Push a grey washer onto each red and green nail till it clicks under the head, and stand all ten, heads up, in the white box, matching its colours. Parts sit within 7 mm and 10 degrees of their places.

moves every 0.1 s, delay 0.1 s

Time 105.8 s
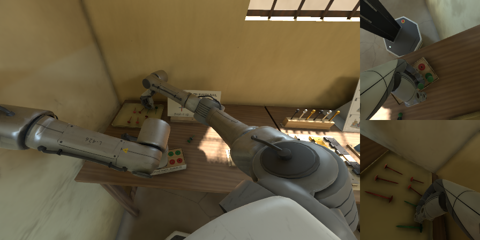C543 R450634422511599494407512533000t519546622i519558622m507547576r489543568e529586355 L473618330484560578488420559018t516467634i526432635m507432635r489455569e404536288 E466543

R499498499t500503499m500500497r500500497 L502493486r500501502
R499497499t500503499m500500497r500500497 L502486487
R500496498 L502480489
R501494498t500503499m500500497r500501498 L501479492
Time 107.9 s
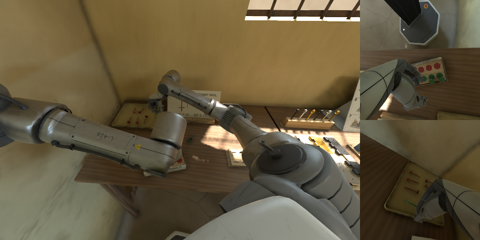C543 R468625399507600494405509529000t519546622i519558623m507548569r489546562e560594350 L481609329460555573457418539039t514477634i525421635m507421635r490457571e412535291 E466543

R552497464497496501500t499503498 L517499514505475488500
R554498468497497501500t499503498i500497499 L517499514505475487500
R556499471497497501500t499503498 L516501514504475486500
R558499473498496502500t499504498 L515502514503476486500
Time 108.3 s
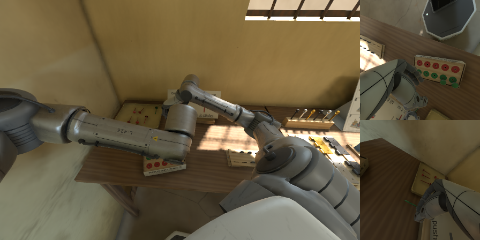C543 R490624384505600493403507524000t519546622i519558623m507548569r489546562e585595341 L488609335444560558434426512040t514477634i525421635m507421635r490457571e418542294 E466543

R559499475498496502500t499504498 L515503514502477485500
R560499476497497501500t499504498 L515505514502477484500
R561500478497497501500t499504498e546483462 L514506514502477483500
R561501479498496501500t499504498e542485459 L513508514501478483500
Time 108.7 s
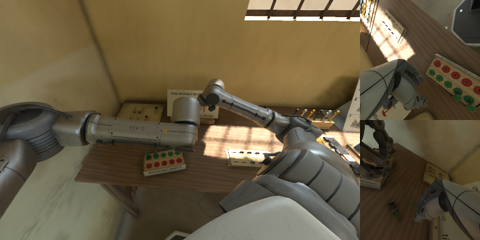C543 R514624374503600491402504519000t519546622i519558623m507548569r489546562e608588326 L494611341441571538420442484040t514477634i525421635m507421635r490457571e421551295 E466543

R562501480498496501500t499504498e537487457 L513510514500478482500
R562501480498497501500t499504498 L513512514500479481500
R561502480498497501500t499504498 L512513514500480480500
R561504480498497501500t499504498 L511514514499480480500e499518496
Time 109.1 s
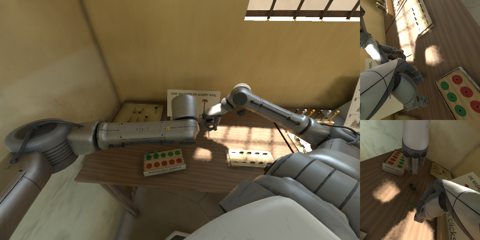C543 R540625365500599489401502514000t519546622i519558623m507548569r489546562e625583307 L501616347452585520418464456040t514477634i525421635m507421635r490457571e423562294 E466543

R560504479498497501500t499504498 L511515513498481480500e499513497
R558504479498497500500t499504498 L512514513498482479500e497510497
R546506482498497500500t499504498 L511512513498482478500e497520494
R531508487t499504498 L509509512498484479500e498527492
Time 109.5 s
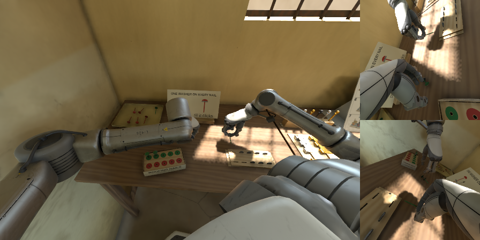C543 R564627357498599487401500510000t519546622i519558623m507548569r489546562e633582289 L507623353475597506426485434040t514477634i525421635m507421635r490457571e422569292 E466543

R516509493t499504498 L507507509498488483500e499524492
R506508496t499504498 L505505505499493489500e499511496
R501504498t499504498i500498500 L503501502500497494500e499501499
Rt499504498 L501500499500499498500
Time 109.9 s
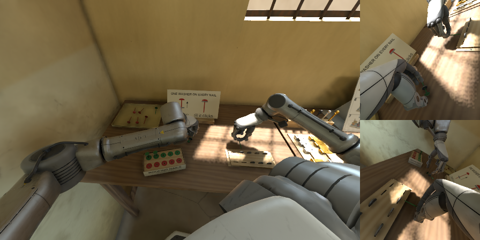C543 R573631354498599486400499509000t519546622i519558623m507548569r489546562e635583283 L511627357498600500438499421040t514477634i525421635m507421635r490457571e421577290 E466543

R500499499t499504498
Rt499504498
Rt499505498
Rt499505498 L499499499
Rt499505498
R499498499t499504498
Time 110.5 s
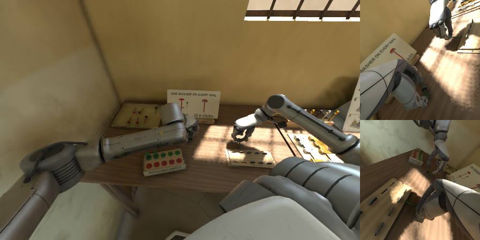C543 R573631354499599486400500509000t519546622i519558623m507548569r489546562e635583283 L511627357500600499439500421040t514477634i525421635m507421635r490457571e421577290 E466543

Rt499504498
Rt499504498
R500499499t499504498
Rt499504498
R500500499t499504498 L500500499501499500500
R499502498t499504498 L500504499501498500500
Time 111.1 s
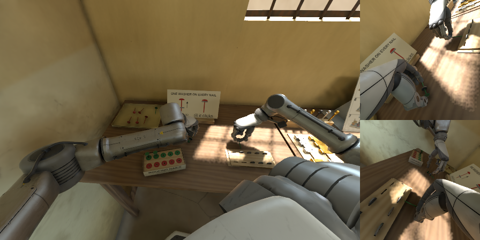C543 R573631354499599486400500509000t519546622i519558623m507548569r489546562e634583283 L511627358500600500439500421040t514477634i525421635m507421635r490457571e420577290 E466543

R499503497t499504498 L499509498500498500500
R499502495t499504498 L499512499500498500500e502506501
R499500494t499504498 L499511499e501500503
R499499493t499504498 L499508499e501495503
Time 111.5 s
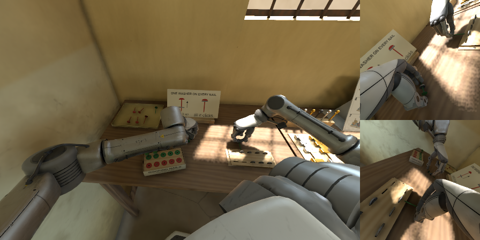C543 R573632353499599486400500509000t519546622i519558623m507548569r489546562e635583282 L511630358500600500441500419040t514477634i525421635m507421635r490457571e421578289 E466543

R499498492t499504498 Le501493502
R499500492t499504497 L500501498
R500499494t499504497
R500499495t499504498
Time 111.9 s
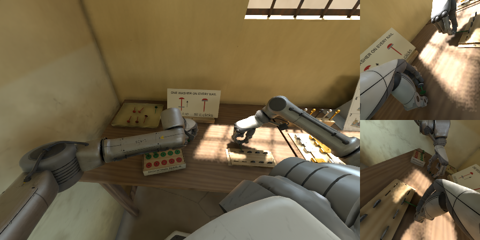C543 R572631351499599486400500509000t519546622i519558623m507548569r489546562e635583280 L511632358500600500441500419040t514477634i525421635m507421635r490457571e420576290 E466543

Rt499505498
Rt499505498
Rt499505498
Rt499505498
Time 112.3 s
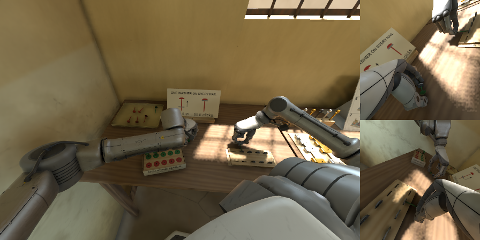C543 R573631350499599486400500509000t519546622i519558623m507548569r489546562e635583279 L511632358500600500441500419040t514477634i525421635m507421635r490457571e420576290 E466543

Rt499505498
Rt499504498 Lt501496500i500503500m500504500
Rt499504497 L500499499500499500500t501495500i500504500m500505500
Rt499504497 Lt501495500i500504500m500505500
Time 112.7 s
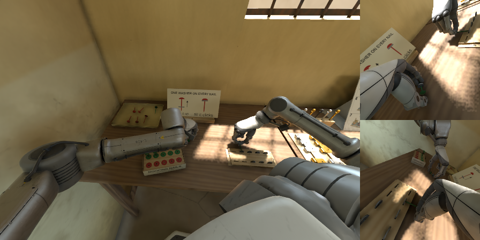C543 R573631350499599486400500509000t519546622i519558623m507548569r489546562e635583279 L511632358500600500442500419037t514476634i525423635m507423635r490457571e420576290 E466543

Rt499504498 Lt501496500i500504500m500505500
Rt499505498 L500499499t501497500i500504500m500505500
Rt499505498 Lt500497500i500504500m500505500
Rt499505498 Lt500497500i500504500m500505500
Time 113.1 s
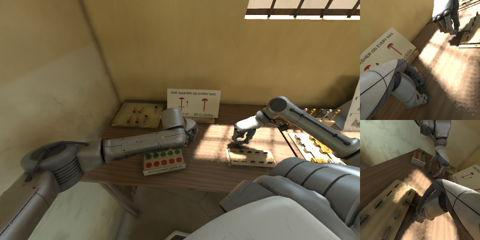C543 R573631350499599486400500509000t519546622i519558623m507548569r489546562e635583279 L511632358500600500442500418026t515471634i525428635m507429635r490457571e421576290 E466543

Rt499505498 Lt501497500i500504500m500505500
R500499498t499505498 Lt501497500i500504500m500505500
R500499496t499504498 Lt501496500i500505500m500505500
R500499493t499504498 Li500505500m500505500
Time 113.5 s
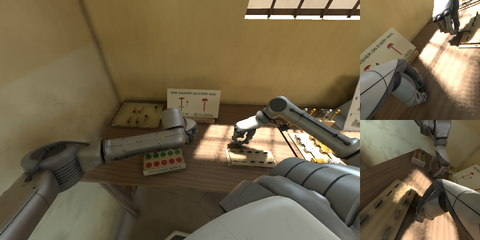C543 R573631350499599486400500509000t519546622i519558623m507548569r489546562e635583279 L511632358500600500442500418019t516468634i525432635m507434636r490457571e421576290 E466543

R499499491499501500500t499504498 Lt501496500i500505500m500506500
R499499491499502501500t499504498 Lt501496500i500505500m500506500
R500500492t499504498 Li500505500m500506499
R500499494t499504498 Lt501496500i500505500
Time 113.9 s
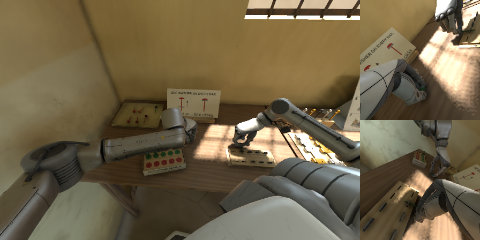C543 R572631347498599485401499510000t519546622i519558623m507548569r489546562e636583277 L511632358500600500442500418007t516463634i525438636m507441636r490457571e421576290 E466543

R500497497t499504498 Lt500501500m500501499
R499495499t499504498 Lt501491497i499504498m500504498r500500499
R500493499499500500500t499504498 Lt502482494i498507497m499508496r500500497
R500490499498500500500t499504498 Lt503474490i498509495m499511494
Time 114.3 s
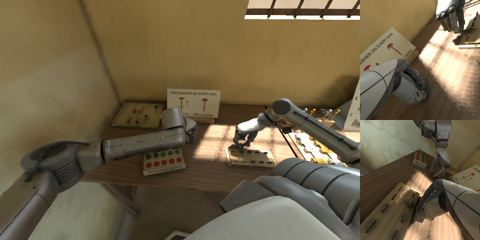C543 R572630346497599485401499510000t519546622i519558623m507548569r489546562e636583275 L511632358500600500442500418005t516463634i525441635m507443635r490457571e421576290 E466543

R500486499496500500500t499504498 Lt502476491i498510496m499511494r500500497
R499486500495500500500t499504498 Lt502478491i498511495m499511494r500500497
R499489500495500500500t499504498 Lt502478492m499512494r500500497
R500494499497500500500t499504498 Lt502478492r500500497
